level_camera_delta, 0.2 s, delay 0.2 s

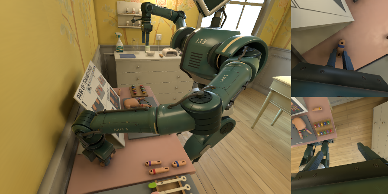R 5 155 1051, 0 100 0, -22 0 98, 110. L -134 469 326, 8 98 16, 85 1 -52, 20. Base. Camera 488, 2 50 87, 100 -4 0

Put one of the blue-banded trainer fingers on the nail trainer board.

L500489500500500500480
